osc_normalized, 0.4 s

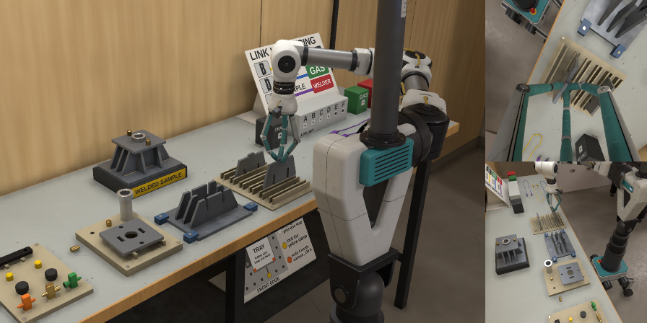R 485 -201 104, 0 0 -100, 100 9 0, 2, tips 0 -11 198, 4 4 197, -4 4 197. Base. Camera -667 916 868, 69 -58 -44, -64 -77 2

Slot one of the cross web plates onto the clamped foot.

[0.013, 0.292, 0.339, -0.002, -0.001, -0.427, 0.73, 0.000, 0.000, 0.000, 0.006, -0.001, 0.000, -0.004, -0.002, 0.006, 0.000, 0.000, 0.000]
